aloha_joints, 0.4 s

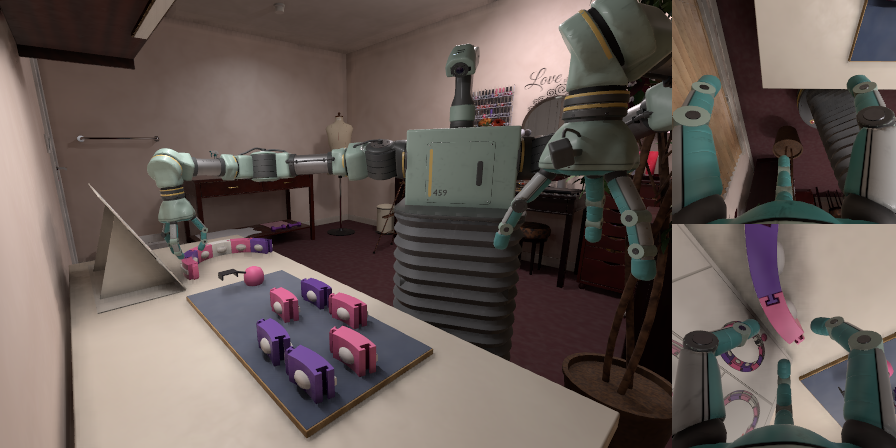R joints 66 83 -60 56 -136 121 23, 336 -720 82, -5 6 -100, 3 100 5, 63, tips 0 -39 146, 37 21 146, -32 18 146. L joints 111 27 -97 82 -111 116 -74, 547 144 232, 0 0 -100, 0 -100 0, 142, tips 0 82 147, 71 -41 147, -71 -41 147. Torso joints 257. Base. Camera 1026 6 356, -91 -35 -22, -35 94 -2
[1.930, 0.468, -1.695, 1.428, -1.941, 2.033, -1.297, 1.00, 0.000, 0.082, 0.147, 0.071, -0.041, 0.147, -0.071, -0.041, 0.147, 1.152, 1.441, -1.040, 0.976, -2.374, 2.107, 0.402, 0.44, 0.000, -0.039, 0.146, 0.037, 0.021, 0.146, -0.032, 0.018, 0.146, 0.257, 0.000, 0.000, 0.000]

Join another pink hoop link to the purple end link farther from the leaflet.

[1.930, 0.468, -1.695, 1.427, -1.941, 2.033, -1.297, 1.00, 0.000, 0.082, 0.147, 0.071, -0.041, 0.147, -0.071, -0.041, 0.147, 1.151, 1.434, -1.012, 1.435, -2.377, 2.182, 0.634, 0.45, 0.000, -0.040, 0.146, 0.035, 0.021, 0.146, -0.034, 0.020, 0.146, 0.257, 0.000, 0.000, 0.000]
